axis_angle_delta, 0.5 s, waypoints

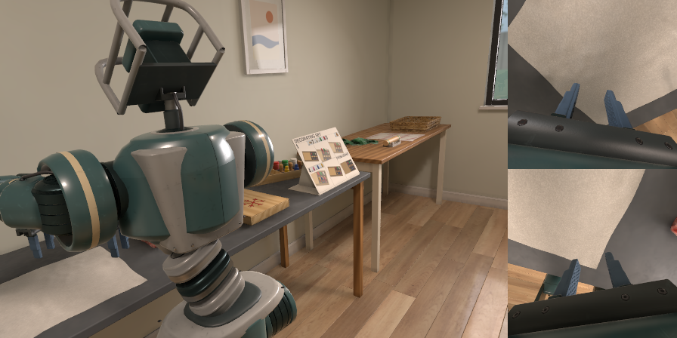R 335 44 899, 0 0 -100, 54 -84 0, 43. L 523 194 904, 6 0 -100, -60 80 -3, 43. Base. Camera -582 388 1336, 68 -69 -25, -72 -69 -8

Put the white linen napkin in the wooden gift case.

right position: -3.0 11.9 -4.8; rotation: 0.01 0.01 -1.00 29.8
left position: 7.9 -1.6 -5.1; rotation: 0.09 -0.11 -0.99 33.5
base: 0.0 0.0 0.0
